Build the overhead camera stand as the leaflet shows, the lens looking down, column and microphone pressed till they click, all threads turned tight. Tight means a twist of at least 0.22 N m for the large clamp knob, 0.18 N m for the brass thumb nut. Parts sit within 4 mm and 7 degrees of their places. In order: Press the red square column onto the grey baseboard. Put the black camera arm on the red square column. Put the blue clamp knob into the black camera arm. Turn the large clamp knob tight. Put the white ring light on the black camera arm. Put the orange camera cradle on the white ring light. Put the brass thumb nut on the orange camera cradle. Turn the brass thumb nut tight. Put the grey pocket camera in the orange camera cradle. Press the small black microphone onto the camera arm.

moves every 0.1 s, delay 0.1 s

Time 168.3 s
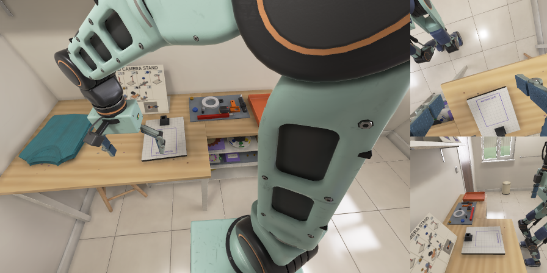C551 R446607323500600500400500493138e517503283

hold
B501499501
B503496505
B505492510
B508489516
B511485521
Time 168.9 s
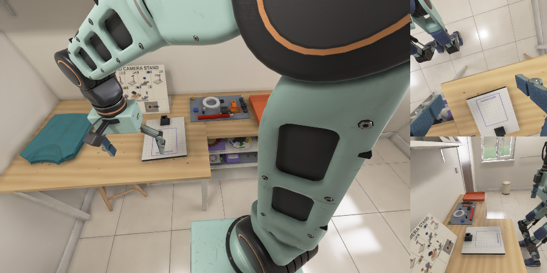C551 R447607323500600500400500493138e517503283

B514482525
B517478529
B519475533
B521473537
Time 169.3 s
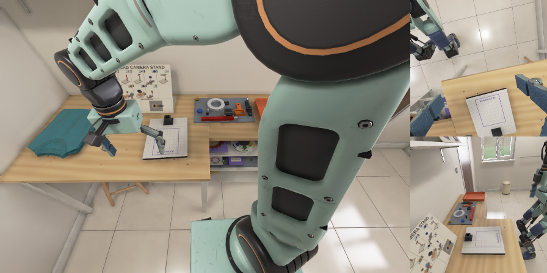C551 R447607323500600501400500493138e517503283

B523471541
B524469544
B526466547
B527465549
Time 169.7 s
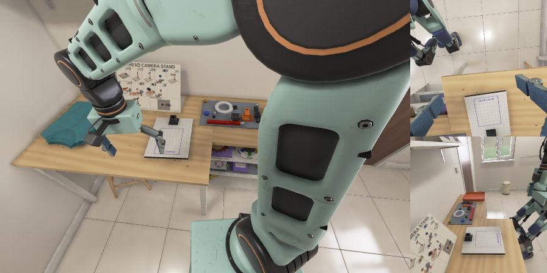C551 R447607323500600501400501493138e517503283

B528464550
B529463551
B530463551
B529464551
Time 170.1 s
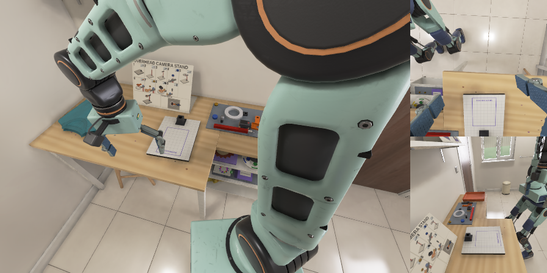C551 R446607323500600501400501493138e517503283

B529463552
B528464551
B528465549
B526467546
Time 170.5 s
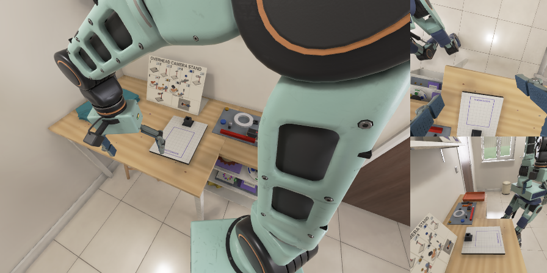C551 R446607323500600501400500493138e517503283

B525468544
B523470541
B521472538
B519475535
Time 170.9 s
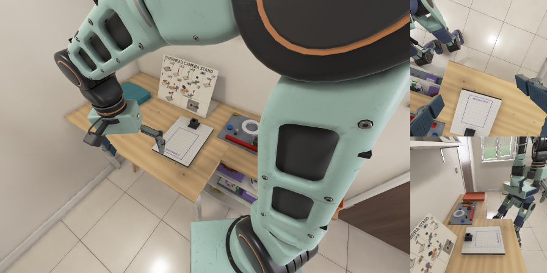C551 R446607323500600501400500493138e517503283

B517479530
B514482525
B511484521
B508488516
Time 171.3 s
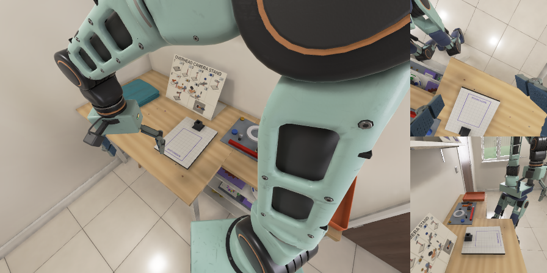C551 R446607323500600500400500493138e517503282

B506492512
B504496507
hold
hold
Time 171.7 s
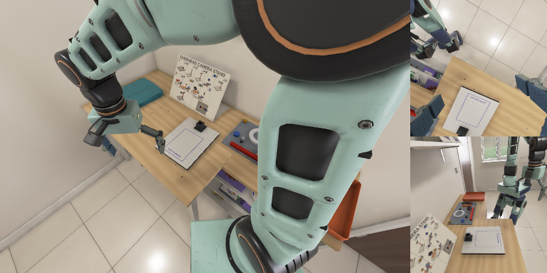C551 R446607323500600500400500493138e517503282

R510504505499506500500
R523509511498513500460
R534512517497519500460
R542514521497523501460
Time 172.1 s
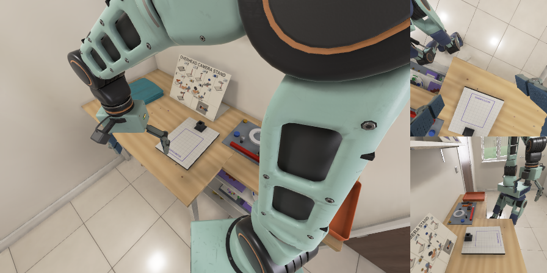C551 R451609325500600499400500503138e518502282

R546516524496526501460
R549516525496528501460
R550516525496528501460
R551516525496528502460
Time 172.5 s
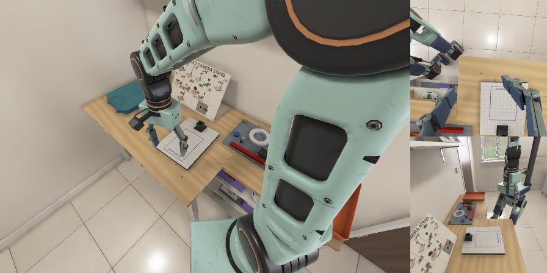C551 R470615335497600493408500540089e522502282

R550517525497528502462
R550517526498528502500
R549516525498527503500
R549516525498528503500
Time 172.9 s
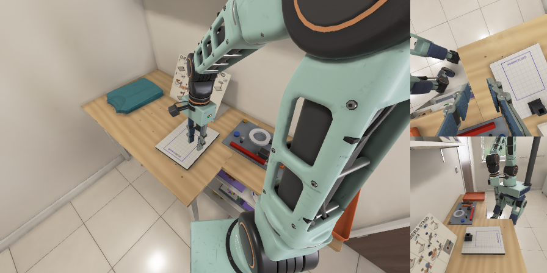C551 R493623347490599491434500575036e527503286

R550518525498528503500
R549518526499528503500
R549518526500528503500
R549519525500528504500
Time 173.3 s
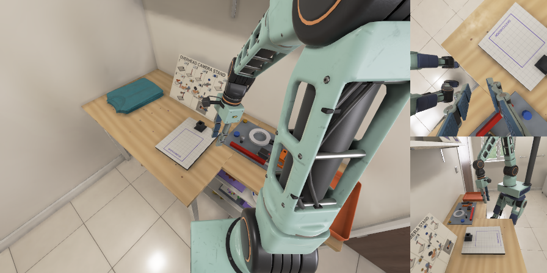C551 R514630358481598493470500595037e532505295

R549521525500528504500
R548522525501528504500
R548524525501528503500
R544526523501527503500
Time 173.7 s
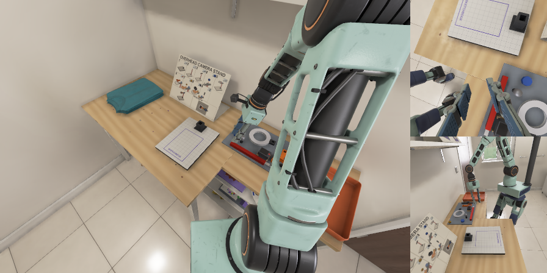C551 R535639369473596503513501599037e540510306

R537529520502525503500
R528529514503521502500
R514528507502517501500
R502527501502514501500
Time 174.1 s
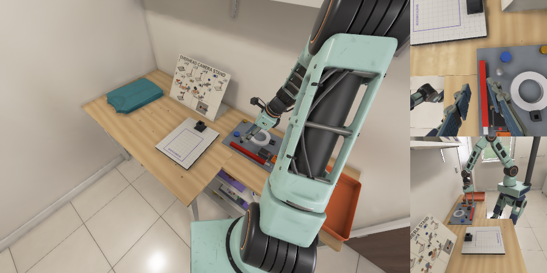C551 R551652378471595515548501588037e549518315

R496524499502510501500
R496519498501506500500e511508505
R498511499
hold
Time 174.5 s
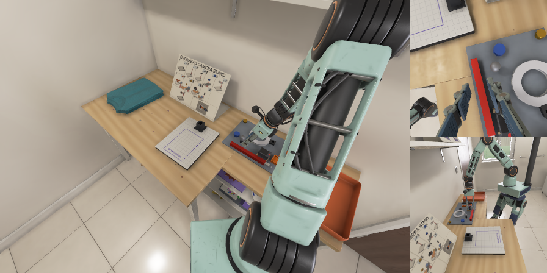C551 R551662378473594521561500579037e554522319

hold
hold
R498509501
R496518501
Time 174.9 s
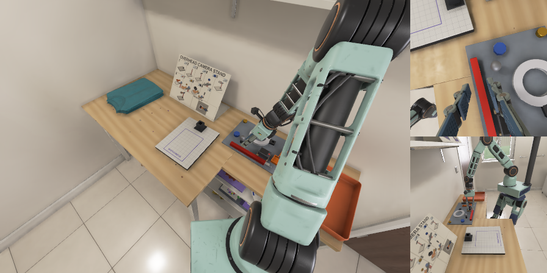C551 R551663378473594521561500579037e555522319

R497522501
R499521501
R500522500
R500522500
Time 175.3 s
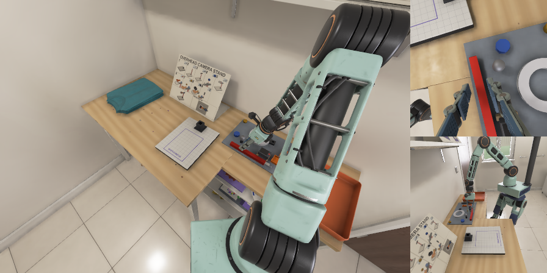C551 R550672378473594521561500579037e559528324

R501519500
R501515500
R500508500
hold
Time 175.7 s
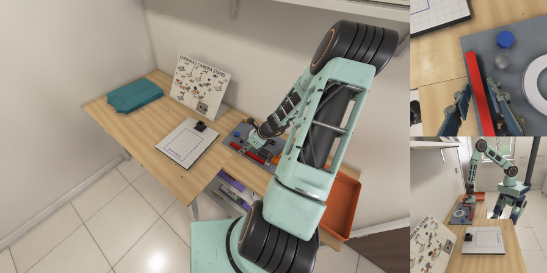C551 R550680378473594521561500579037e563534328

hold
R500500500500500500464
hold
hold
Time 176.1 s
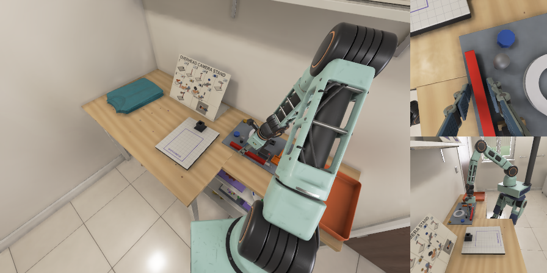C551 R550681378473594521561500579035e564535328

hold
hold
hold
hold
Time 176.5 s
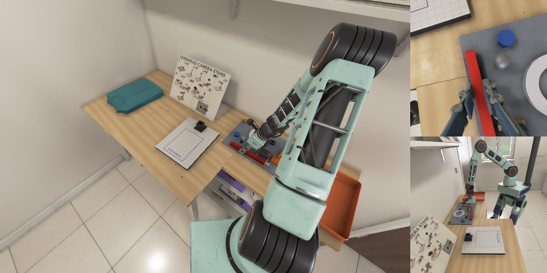C551 R550681378473594521561500579019e564535328

hold
R500487499499499499500
R499472500498496496500
R495458501494488491500e448471492
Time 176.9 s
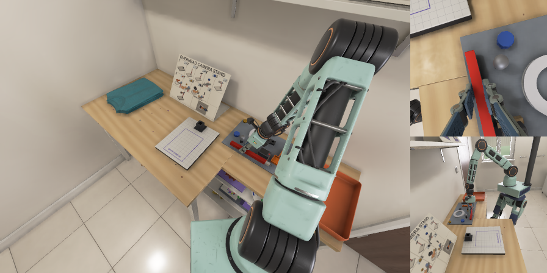C551 R550677378474594520560500580019e562533327

R491450502490482485500e433472491
R488445504489479480500e426475487
R482443506490477478500
R476446509492477477500
